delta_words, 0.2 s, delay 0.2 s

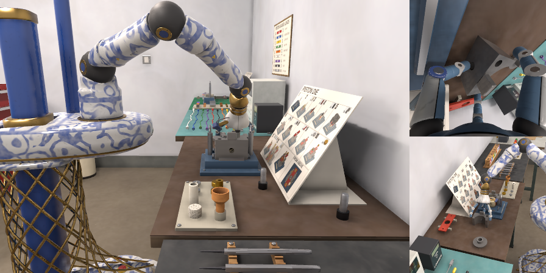R 117 286 1100, 0 87 50, 1 -50 87, 102, tips 0 -25 147, 66 38 147, -66 38 147. Base. Camera 337, 0 24 97, 100 1 0

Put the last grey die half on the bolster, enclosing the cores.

R down 6 away 2 tipaway 0 close 2t500503500i498499500m502499500 B500500500
